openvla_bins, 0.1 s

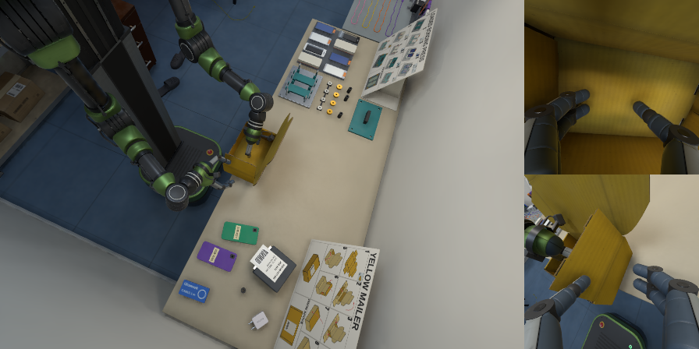R -131 -9 986, 66 -6 74, 7 100 2, 59, tips 0 -38 145, 12 38 147, -12 38 147. L -43 -117 1130, -8 43 90, -34 83 -43, 60, tips 0 39 145, 12 -38 147, -12 -38 147. Base. Camera 1887, 8 -36 -93

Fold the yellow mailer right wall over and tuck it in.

129 123 133 141 117 134 123 128 128 128 128 128 128 128 128 128 128 128 128 128 128 128 115 128 128 128 128 128 128 128 128 128 128 128 128
